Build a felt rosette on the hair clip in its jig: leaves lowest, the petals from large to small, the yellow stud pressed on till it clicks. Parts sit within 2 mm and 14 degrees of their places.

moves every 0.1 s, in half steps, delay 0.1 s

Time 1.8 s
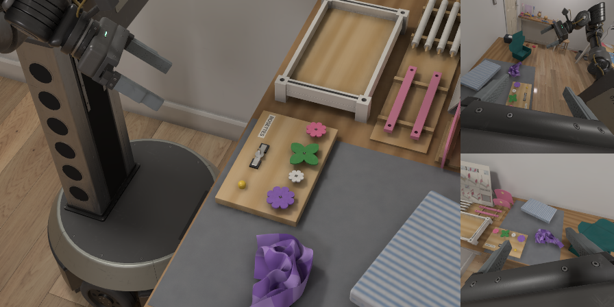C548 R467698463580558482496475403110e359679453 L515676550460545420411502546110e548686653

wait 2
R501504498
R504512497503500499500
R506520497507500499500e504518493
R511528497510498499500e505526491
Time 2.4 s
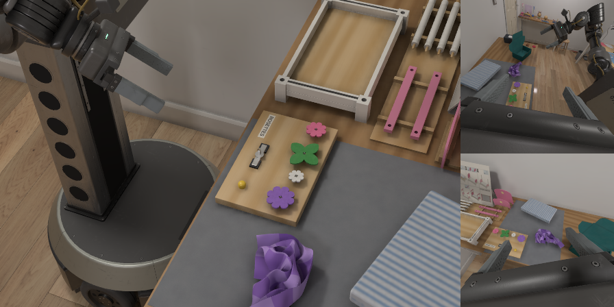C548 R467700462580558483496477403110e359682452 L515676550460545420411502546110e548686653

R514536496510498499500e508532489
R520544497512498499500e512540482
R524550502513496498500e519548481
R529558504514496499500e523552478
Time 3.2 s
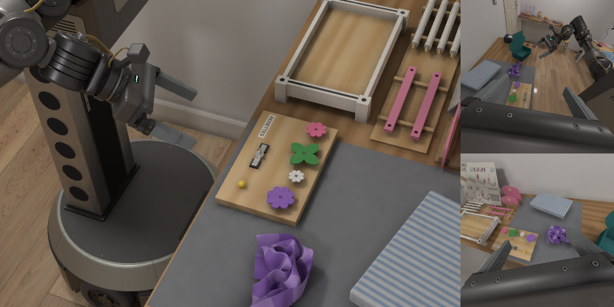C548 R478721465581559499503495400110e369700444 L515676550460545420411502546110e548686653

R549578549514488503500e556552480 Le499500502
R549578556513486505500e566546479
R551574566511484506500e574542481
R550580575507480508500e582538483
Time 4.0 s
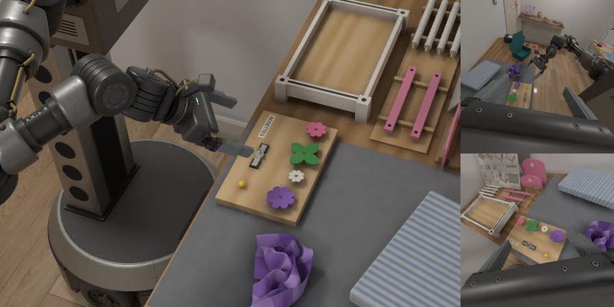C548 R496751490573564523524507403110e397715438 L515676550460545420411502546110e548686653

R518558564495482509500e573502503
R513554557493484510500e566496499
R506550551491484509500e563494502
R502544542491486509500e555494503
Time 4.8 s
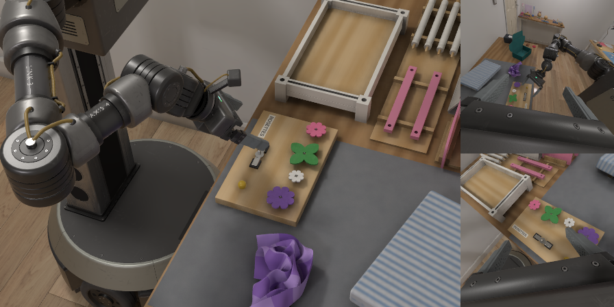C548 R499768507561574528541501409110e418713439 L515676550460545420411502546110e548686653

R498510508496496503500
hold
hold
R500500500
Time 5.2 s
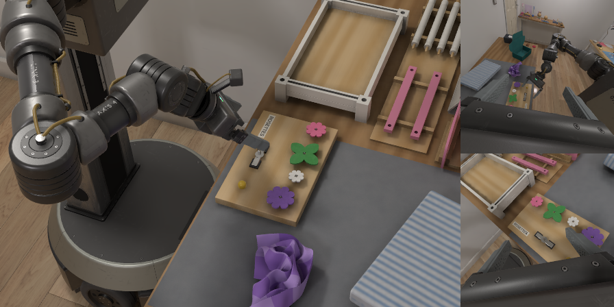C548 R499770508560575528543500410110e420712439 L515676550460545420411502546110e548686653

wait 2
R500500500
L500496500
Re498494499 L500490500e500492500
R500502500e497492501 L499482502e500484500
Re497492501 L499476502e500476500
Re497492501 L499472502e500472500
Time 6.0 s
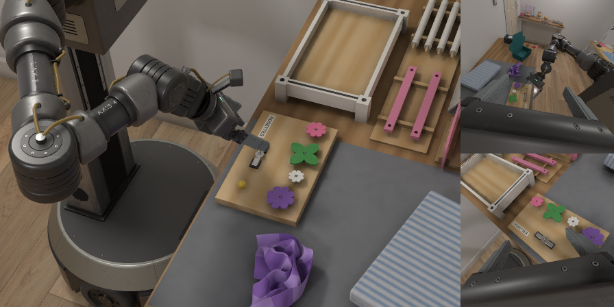C548 R499770508560575528543500410110e420711439 L515674550460545420411502546110e548683653

Re495490502 L500466500e500466500
Re495488502 L500460500e500460500
Re494488503 L498458499e500458500
Re494488503 L498456499e500456500
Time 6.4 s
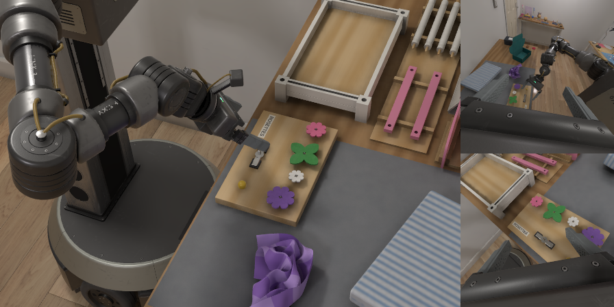C548 R499770508560575528543500410110e419709440 L515667550460545420411502546110e548676653

Re494486503 L500452500e500454500
Re494486503 L500454500e500454500
Re493486505 L500454500e500456500
Re493484505 L500456500e500456500
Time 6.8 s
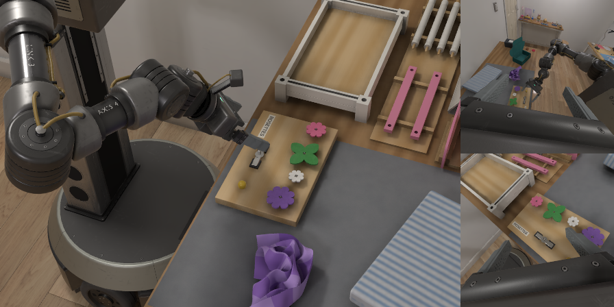C548 R499770508560575528543500409110e418706440 L515658550460545420411502546110e548666652

Re493484505 L500458500e502460501
R497498501e494484506 L499464502e502462501
Re495486504 L499468502e502468501
Re496488503 L500474500e500474500
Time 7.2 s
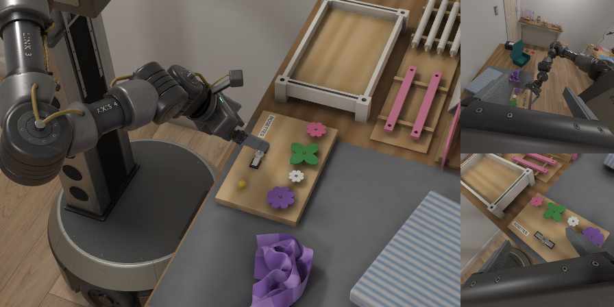C548 R499770508560575528543500410110e417703441 L515650550460545420411502546110e548659653

Re498492504 L500480500e500480500
L500486500
hold
hold
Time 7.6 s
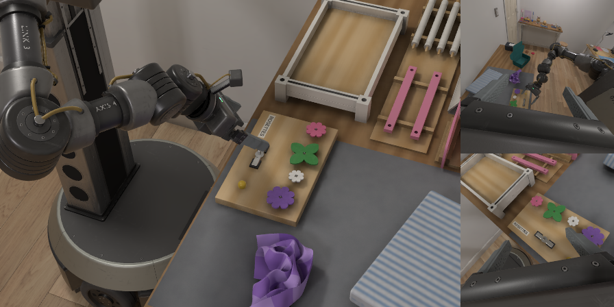C548 R499770508560575528543500409110e417702442 L515646550460545420411502546110e548656653

hold
hold
R514500499500498500477
R531504496500496500500
R557512495500490500500
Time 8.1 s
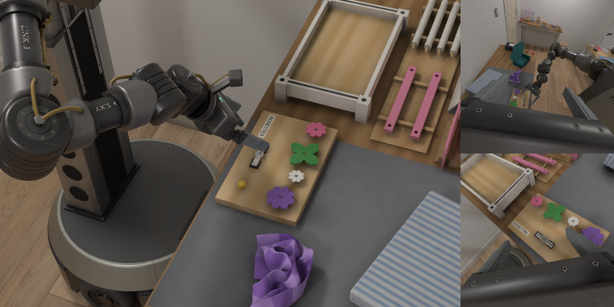C548 R500770508560575529543500410110e419702442 L515646550460545420411502546110e548656653

R574518494501482498500
R588524493501476498500
R589530491501476498500
R579532493501480498500
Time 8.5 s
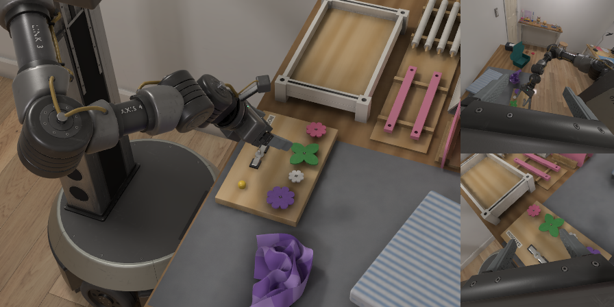C548 R515774507556574536554500416087e430704446 L515646550460545420411502545110e548656653

R563532493501486498500
R539528496
R517520498
R504510500
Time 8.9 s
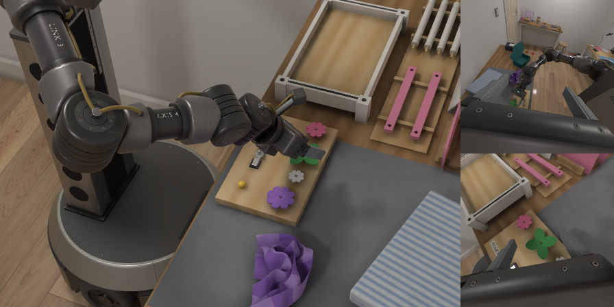C548 R527781505553574542561500421087e437707449 L515646550460545420411502546110e548656653

hold
R500500500
hold
hold
R500510500 L500500500
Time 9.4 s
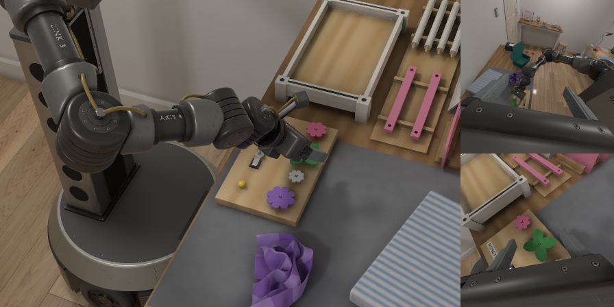C548 R527781505554574541561500421087e437708449 L515646550460545420411502546110e548656653

R500518500
R499522502
R500520500
R500516500
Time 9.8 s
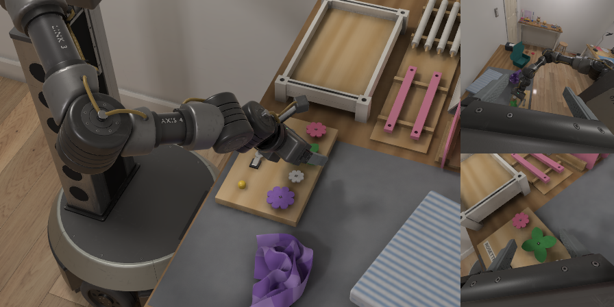C548 R527785505554574541561500421087e438710450 L515646550460545420411502546110e548656653

R498512499
hold
hold
hold
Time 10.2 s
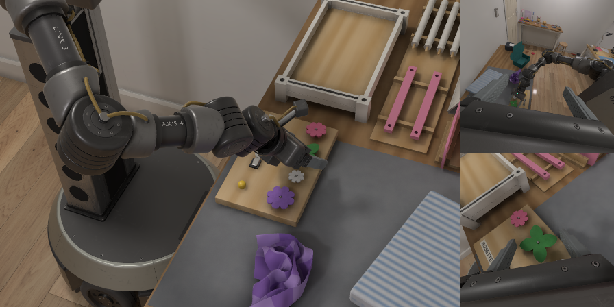C548 R527786505554574541561500421087e438711451 L515646550460545420411502546110e548656653

R500498500500500500477
hold
hold
R500500500
hold
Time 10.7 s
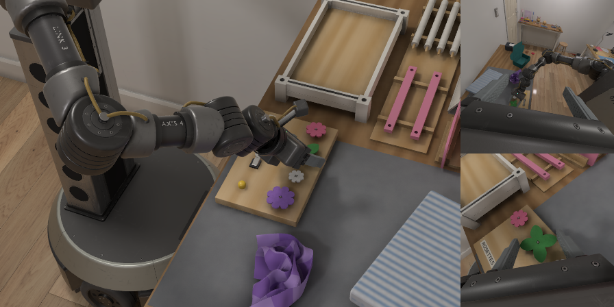C548 R527786505554574541561500421074e438711451 L515646550460545420411502546110e548656652

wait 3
R500494500
R499486502
R490478501500502500500
R476476503500508500500e481480485
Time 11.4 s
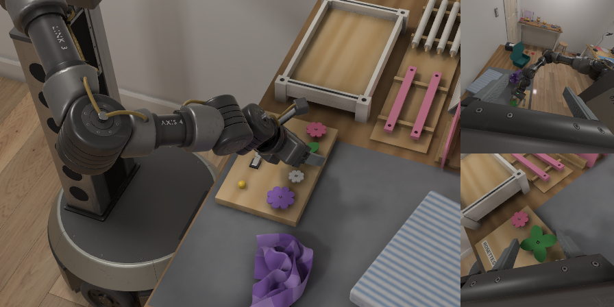C548 R526784505554574541561500420074e437710450 L515646550460545420411502546110e548656653

R457476504500516500500e460488481
R443480505500526500500e447498480
R434486505500530500500e441506482
R434492505500530500500e446506487
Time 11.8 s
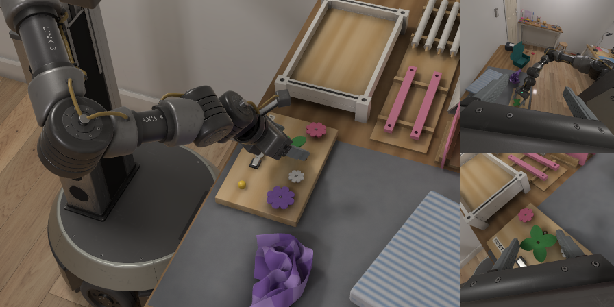C548 R516780506559574532548500412074e428708446 L515646550460545420411502546110e548656653

R438498505500526500500e451508490
R444504506500518500500e458508493
R460508503500510500500
R478508502
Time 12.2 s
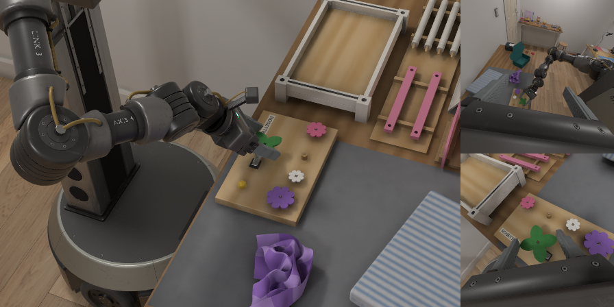C548 R505780507563574524536500407074e420710445 L515646550460545420411502546110e548656653

hold
hold
hold
hold
hold
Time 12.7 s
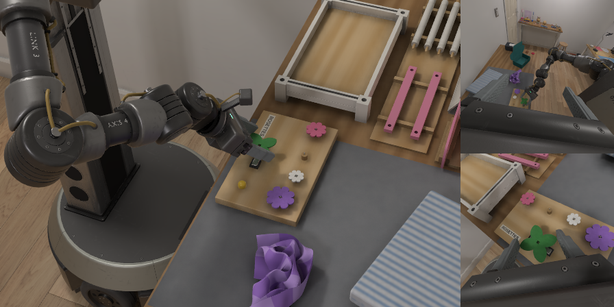C548 R504781507563574524535500406074e419710445 L515646550460545420411502546110e548656653

R499504502
R499508502
R499510502
R500510500
R500510500
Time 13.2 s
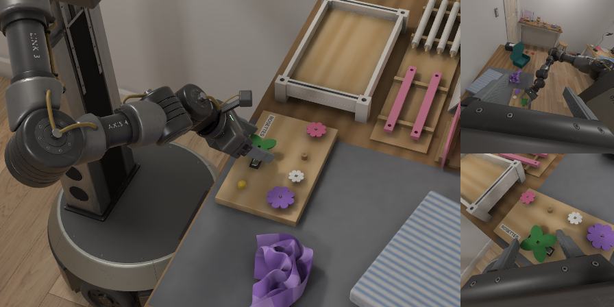C548 R504783508563574524535500406074e419711445 L515646550460545420411502546110e548656653

R500510500
R500510500
R500510500
R498510499
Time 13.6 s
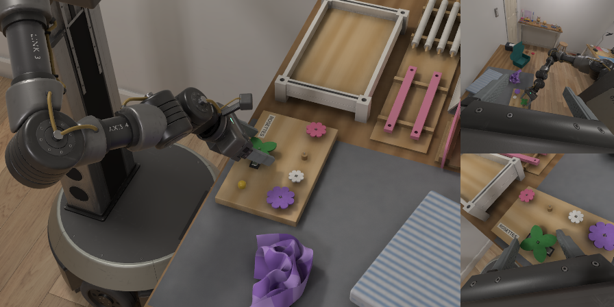C548 R504785507563574524535500406074e419712446 L515646550460545420411502546110e548656653

R500510500
R500510500
R500510500
hold
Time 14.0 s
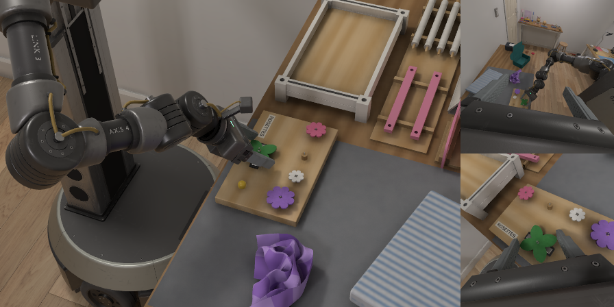C548 R504787507563574524535500406074e418714446 L515646550460545420411502546110e548656653

hold
R499500502
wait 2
R500500500500500500510
R500500500500500500507
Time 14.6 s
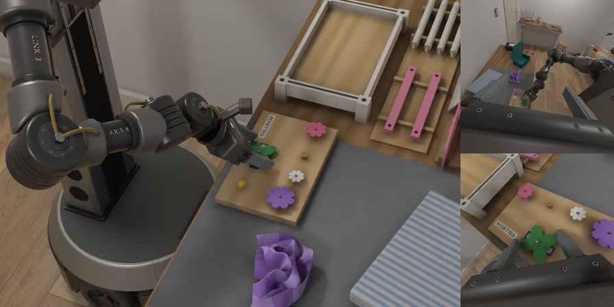C548 R504787507563574524535500406084e418714446 L515646550460545420411502546110e548656653

hold
hold
hold
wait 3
R500492500
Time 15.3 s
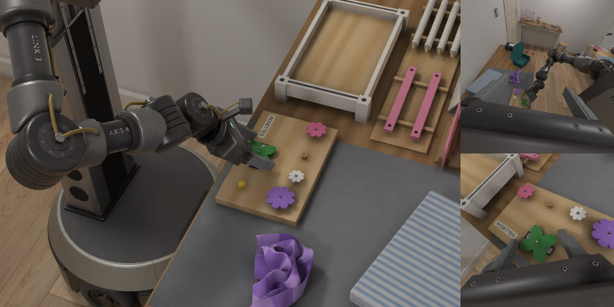C548 R504787507563574524535500406081e418714446 L515646550460545420411502546110e548656653

R501484498500502500500
R503476490500506500500
R505474482500512500485
R509476471500522500500
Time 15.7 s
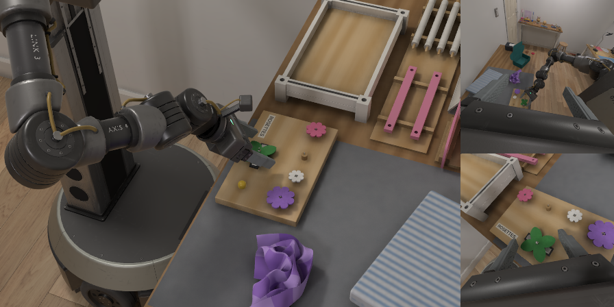C548 R505783505565574520530500405080e418712446 L515646550460545420411502546110e548656653

R511482463500530500500
R513488459500534500500
R513490459500536500500
R511492463500536500500
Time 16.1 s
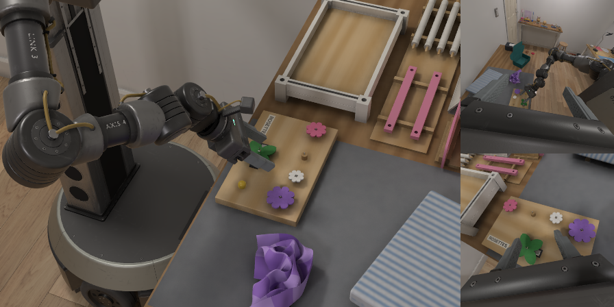C548 R507781498567574507511500401066e418711445 L515646550460545420411502546110e548656653

R510494465500536500500
R510496465500536500500
R510498465500538500500
R511498463500538500500e533496506
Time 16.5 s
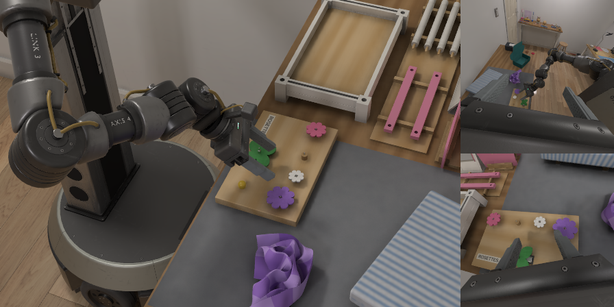C548 R509780491567574491486501401066e421712446 L515646550460545420411502546110e548656653

R511500463499536502500e538498509
R511500458499536502500e537500511
R512502457500536500500e535504515
R513502455498532499500
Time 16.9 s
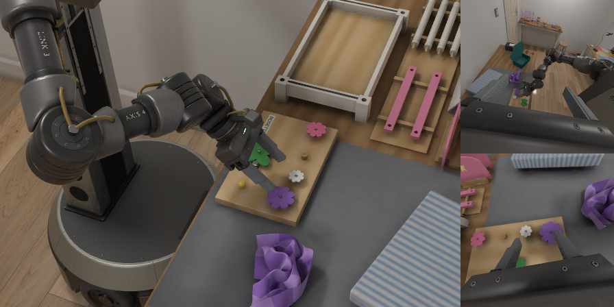C548 R511780482562574473459501409066e427712448 L515646550460545420411502546110e548656653

R512506457498526499500
R509508466
R505508478
R501506489
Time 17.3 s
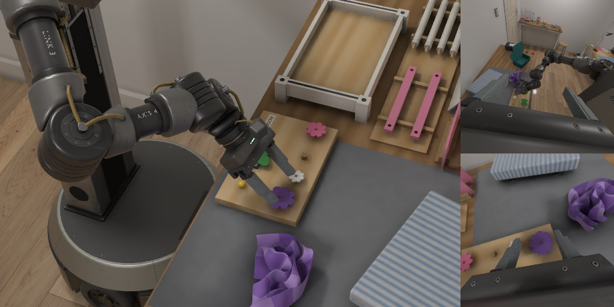C548 R513781476559573467451500413066e429712448 L515646550460545420411502546110e548656653

hold
hold
hold
R500508500
R500516500
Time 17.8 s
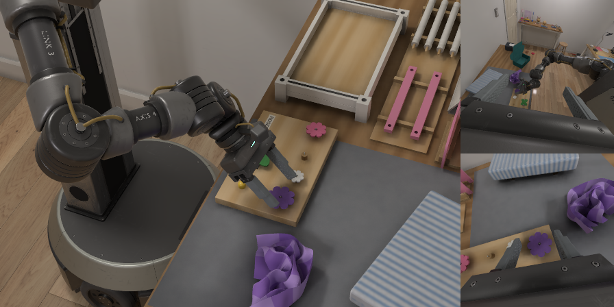C548 R513782476559573467452500413066e429712448 L515646550460545420411502546110e548656653

R500520500
R499518502
R499514502
R499508502
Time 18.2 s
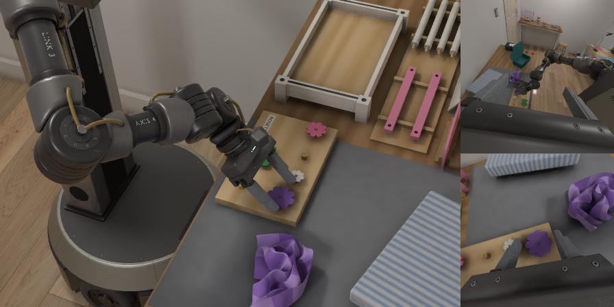C548 R513785476559573467452500413066e428714449 L515646550460545420411502546110e548656653

hold
R500502500
hold
R500500500500500500477
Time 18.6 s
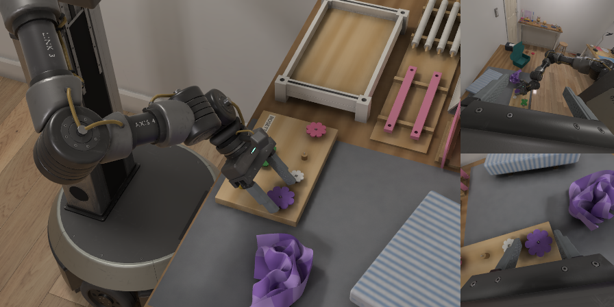C548 R513786476559573467452500413066e428714449 L515646550460545420411502546110e548656653

hold
hold
hold
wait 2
R500492500
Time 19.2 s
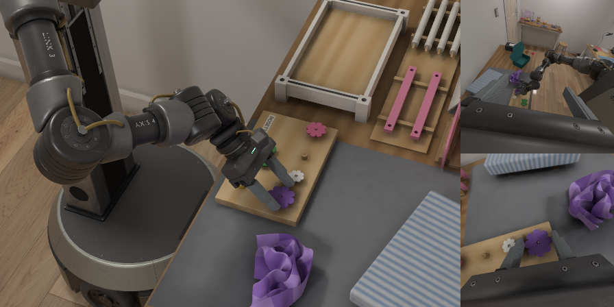C548 R513786476559573467452500413054e428714449 L515646550460545420411502546110e548656653

R499486502
R497480510500496500500
R494480520500490500500
R492480532500478500500
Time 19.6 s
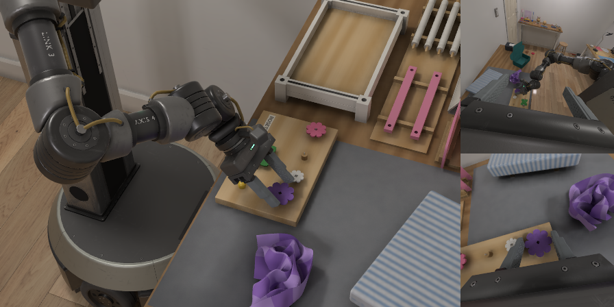C548 R512782478561573470455500410054e428713448 L515646550460545420411502546110e548656653

R488486539499470502500
R489490542500464500500
R489492542502462501500
R489494537502462501500
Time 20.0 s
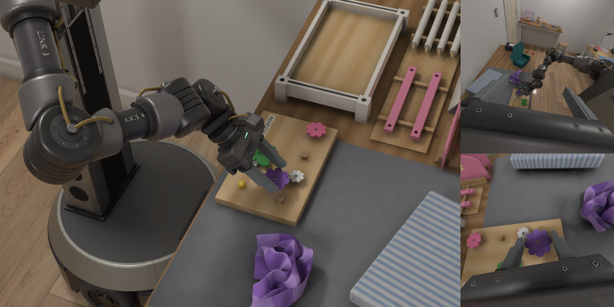C548 R511780485565574483475500403054e424711446 L515646550460545420411502546110e548656653

R489494537500462500500
R490498535501464498500
R490498535501464498500
R490498535500464500500
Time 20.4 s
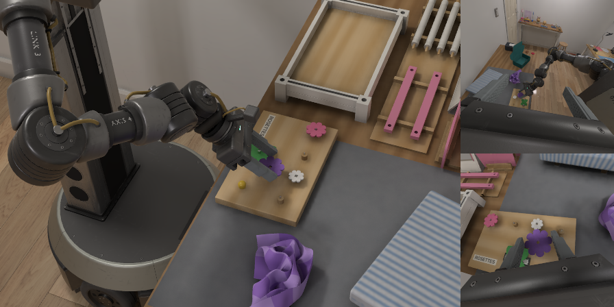C548 R509780493568574500500500400054e419709445 L515646550460545420411502546110e548656653

R489498537500462500500
R489498542502462501500
R486500543502464501500
R486502543500470500500
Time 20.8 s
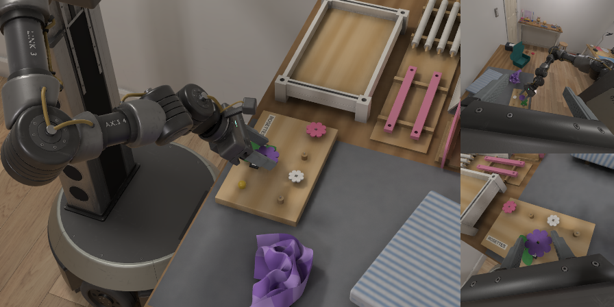C548 R506780501565574519527500404054e418708444 L515646550460545420411502546110e548656653

R486504543500476500500
R491506534500486500500e510504503
R492508523e510502503
R497506510
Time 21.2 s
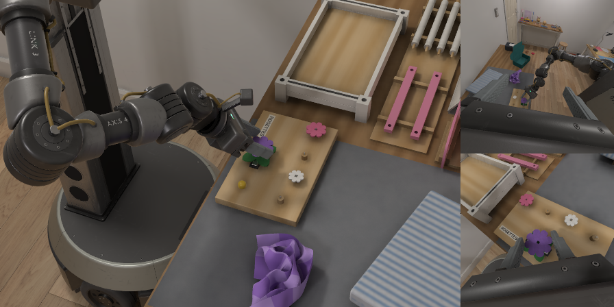C548 R504781507563574524536500407054e419709445 L515646550460545420411502546110e548656653

hold
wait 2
R500504500
R499506502
R499510502
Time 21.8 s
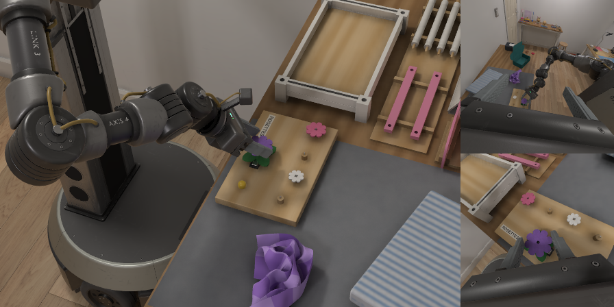C548 R504781507563574524535500407054e420709445 L515646550460545420411502546110e548656653

R500510500
R500512500
R500510500
R500510500
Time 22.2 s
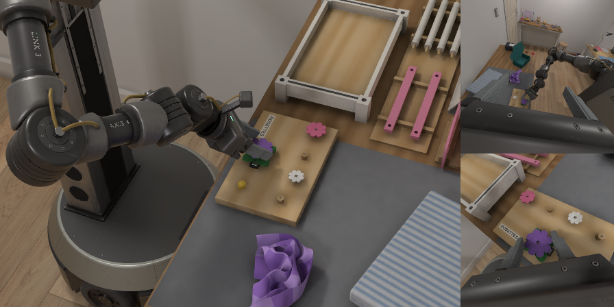C548 R504784508563574524535500407054e420711445 L515646550460545420411502546110e548656653

R500510500
R498510499
R498510499
hold
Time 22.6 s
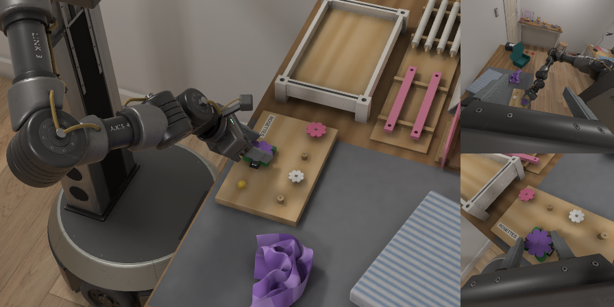C548 R504785507563574524536500407054e419712446 L515646550460545420411502546110e548656653

hold
hold
R502500501500500500510
R502500501500500500507
hold
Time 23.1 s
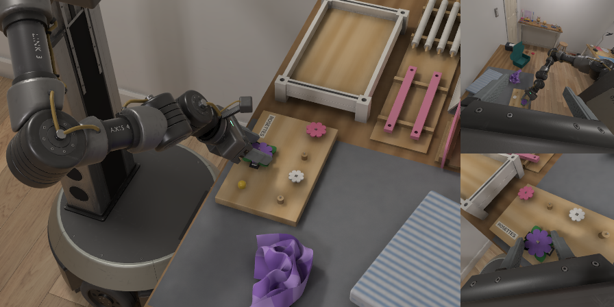C548 R504786507563574524535500406057e419712446 L515646550460545420411502546110e548656653

hold
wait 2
R500492500
R502484501
R512474507
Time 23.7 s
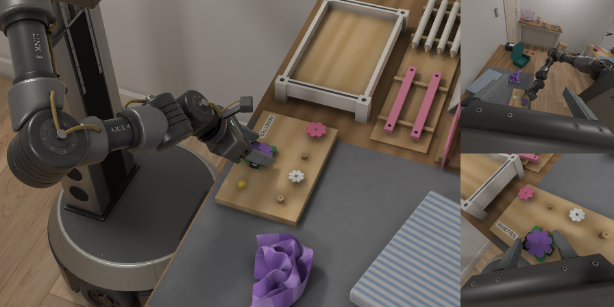C548 R504785507563574524535500407061e420711446 L515646550460545420411502546110e548656653

R526474514500502500492
R556474528500504500500
R579482538500506500500
R594488544500508500500
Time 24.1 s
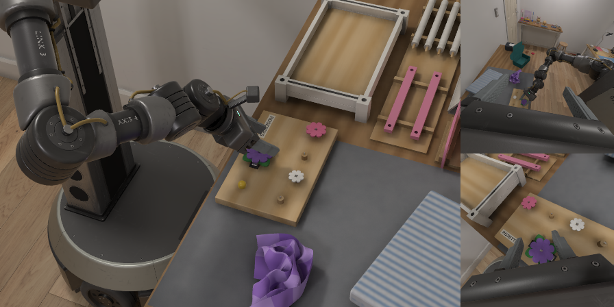C548 R512780511564574523534500406053e430711448 L515646550460545420411502546110e548656653

R596496545500508500500
R587500540500508500500
R569506533
R545508522
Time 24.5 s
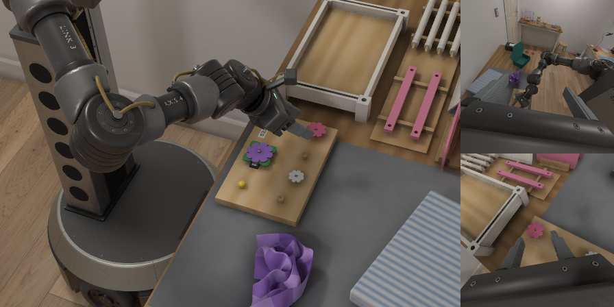C548 R530780519565574520529500404053e447714457 L515646550460545420411502546110e548656653

R526510512
R509506505
hold
hold
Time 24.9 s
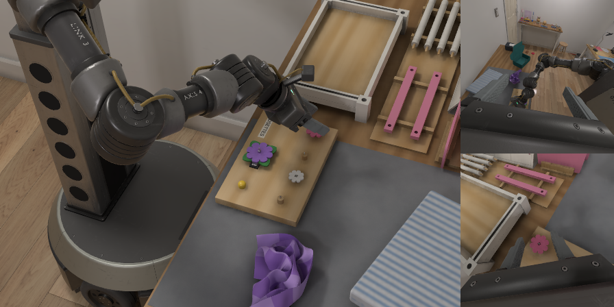C548 R534781521565574520529500404053e449715459 L515646550460545420411502546110e548656653

hold
R498508499
R498516499
R498520499
R500518500e501506503
